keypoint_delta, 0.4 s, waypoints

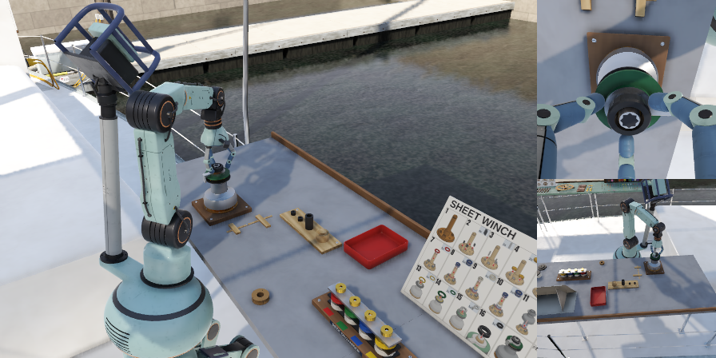R -220 760 1483, -1 100 0, -100 -1 -5, 53, tips 0 -35 146, 30 18 147, -30 17 146. Base. Camera 941, -2 49 87, 100 5 0

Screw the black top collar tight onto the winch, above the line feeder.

R498500500469500551530500449t500500500i499500500m500500500 B500500500
